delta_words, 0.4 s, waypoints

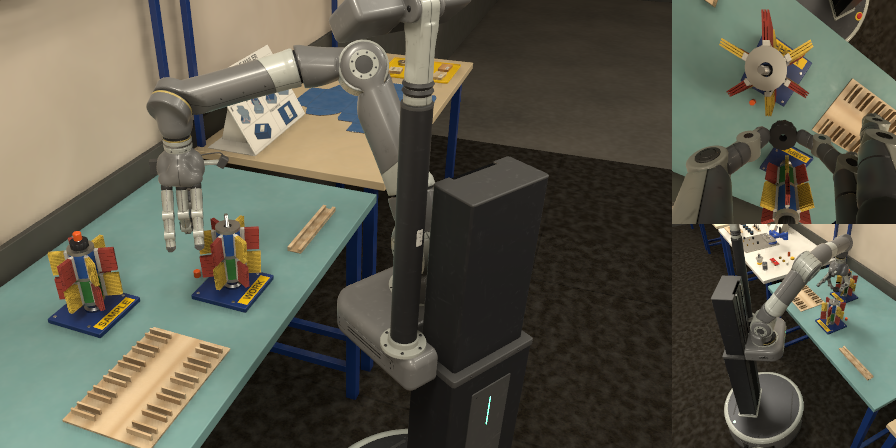R -339 761 1301, -1 100 1, 12 1 -99, 33, tips 0 -31 175, 30 108 171, 0 26 177, -30 100 175. Base. Camera 986, 0 51 86, 100 1 0

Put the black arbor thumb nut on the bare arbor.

R right 62 up 45 away 30 ccw 14 tipright 1 close 15t500516495i500500500m500474490r500500500 B500500500
